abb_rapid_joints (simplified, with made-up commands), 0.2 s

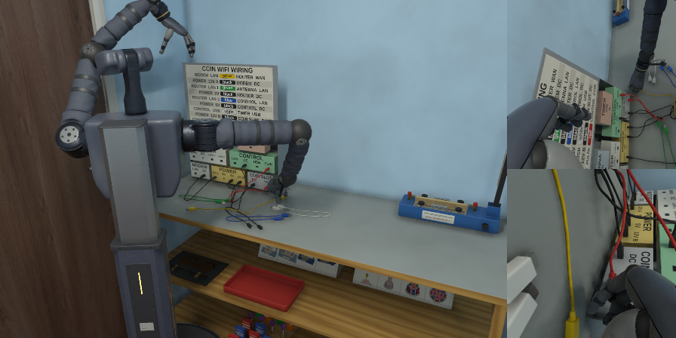R joints 87 81 -139 92 81 19 -55, 483 -506 788, 60 -37 -70, 53 85 0, 19, tips 15 23 124, 15 71 125, 6 43 74, -10 40 66, -21 39 60. L joints 143 -3 -85 42 -47 96 156, 424 -93 1450, 15 16 -97, -13 98 15, 96, tips 15 12 123, 21 -106 124, 4 -106 125, -13 -107 122, -28 -104 102. Torso joints 701. Base. Camera -1350 -373 1599, 94 -1 -35, -2 -100 -3
T_ROB_R: MoveAbsJ [86.6,81.3,-139.2,92.0,80.6,18.5,-54.7], v10, fine, tool0;
T_ROB_R: g_MoveTo 19.4;
T_ROB_R: Set_thumb [14.9,22.7,124.4];
T_ROB_R: Set_index [15.3,71.2,125.4];
T_ROB_R: Set_middle [6.1,43.0,74.3];
T_ROB_R: Set_ring [-9.7,40.2,65.8];
T_ROB_R: Set_little [-21.3,38.6,59.8];
T_ROB_L: MoveAbsJ [142.7,-3.4,-85.0,42.2,-46.8,96.4,156.3], v10, fine, tool0;
T_ROB_L: g_MoveTo 96.0;
T_ROB_L: Set_thumb [15.1,12.0,123.1];
T_ROB_L: Set_index [21.1,-105.7,124.2];
T_ROB_L: Set_middle [4.0,-106.2,125.3];
T_ROB_L: Set_ring [-12.5,-106.9,121.6];
T_ROB_L: Set_little [-28.1,-104.4,102.2];
Set_torso [701.3];
Set_base [0.0,0.0,0.0];

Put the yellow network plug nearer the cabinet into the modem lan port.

T_ROB_R: MoveAbsJ [83.0,79.4,-137.9,90.2,83.2,20.7,-56.2], v80, fine, tool0;
T_ROB_R: g_MoveTo 19.8;
T_ROB_R: Set_thumb [14.8,22.8,124.4];
T_ROB_R: Set_index [15.6,70.1,125.3];
T_ROB_R: Set_middle [6.0,43.2,74.6];
T_ROB_R: Set_ring [-9.7,40.3,65.8];
T_ROB_R: Set_little [-21.1,38.6,59.8];
T_ROB_L: MoveAbsJ [142.7,-3.2,-84.9,42.5,-46.8,96.2,156.4], v10, fine, tool0;
T_ROB_L: Set_thumb [15.0,12.0,123.1];
T_ROB_L: Set_index [21.1,-105.6,124.2];
